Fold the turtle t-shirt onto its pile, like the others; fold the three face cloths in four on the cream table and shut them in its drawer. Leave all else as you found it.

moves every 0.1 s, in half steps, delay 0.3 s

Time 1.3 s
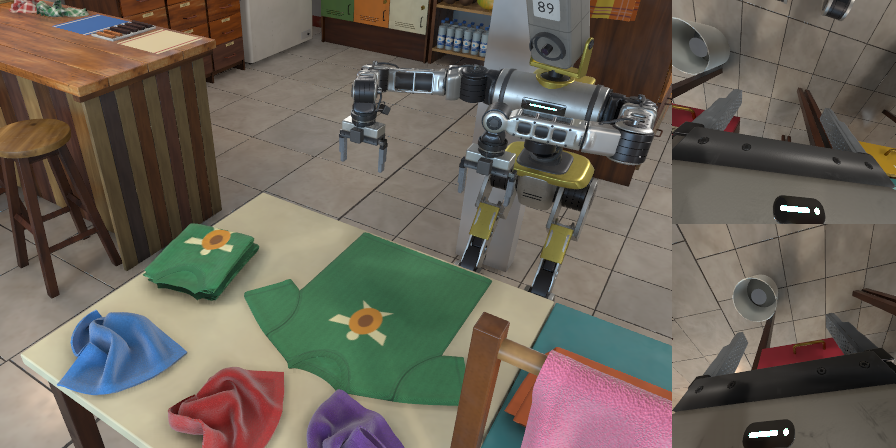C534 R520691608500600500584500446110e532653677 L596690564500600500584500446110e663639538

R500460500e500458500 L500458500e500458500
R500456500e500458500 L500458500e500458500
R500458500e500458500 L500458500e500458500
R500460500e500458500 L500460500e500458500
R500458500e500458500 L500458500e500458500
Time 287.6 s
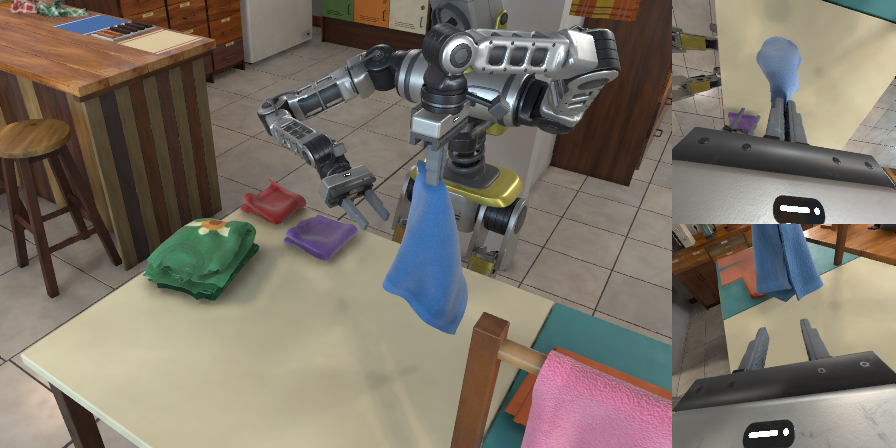C534 R522664493555534424419500442044e464653601 L541619457500600500443500418004e606578486

hold
hold
hold
hold
hold
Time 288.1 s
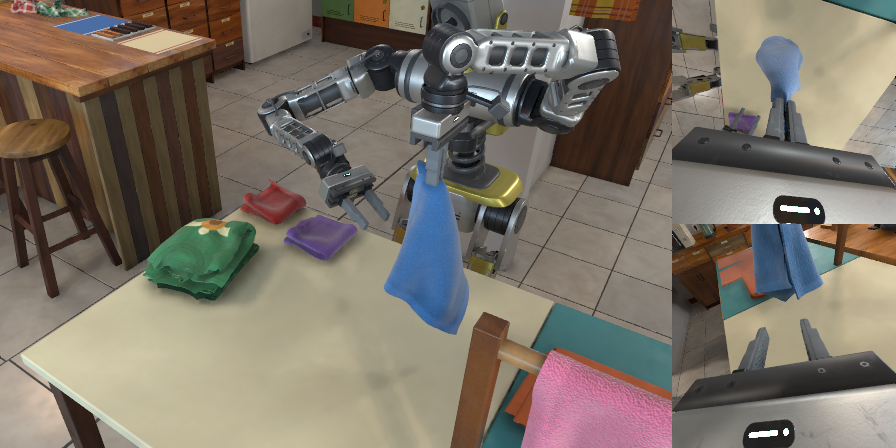C534 R522664493555534424419500442044e464653601 L541619457500600500443500418004e606578486

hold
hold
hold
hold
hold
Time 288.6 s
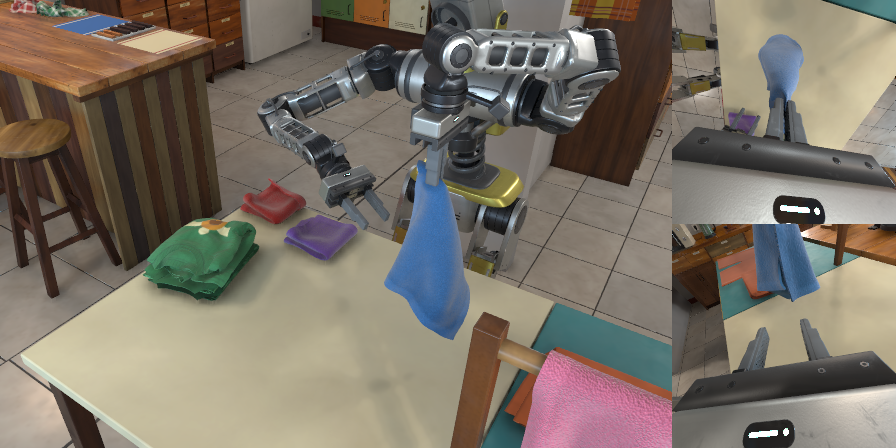C534 R522664493555534424419500442044e464653601 L541619457500600500443500418004e606578486

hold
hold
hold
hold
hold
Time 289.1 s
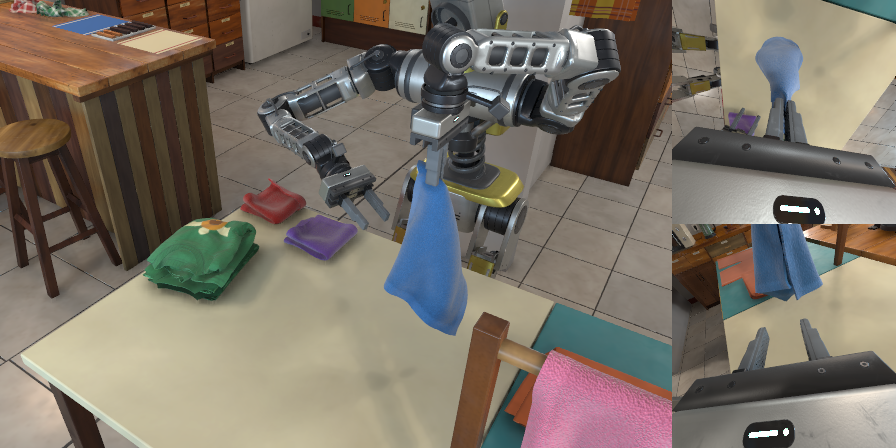C534 R522664493555534424419500442044e464653601 L541619457500600500443500418004e606578486

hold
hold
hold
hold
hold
